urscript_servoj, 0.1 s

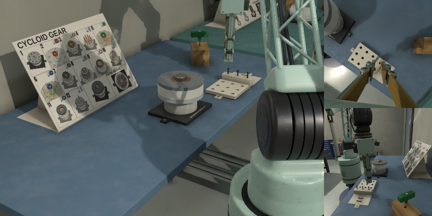R joints 124 37 95 1 49 -84, -415 -660 112, 2 1 -100, -66 -75 -2, 24. Torso joints 31. Base. Camera 691 471 653, -52 -73 -44, -81 58 -2
servoj([2.1702, 0.6420, 1.6658, 0.0192, 0.8559, -1.4667])
rq_move(221)
set_torso([0.031])
set_base([0.000, 0.000, 0.0000])

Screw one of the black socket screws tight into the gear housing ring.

servoj([2.1694, 0.6562, 1.6746, -0.0043, 0.8144, -1.4677])
set_base([0.000, 0.000, 0.0001])
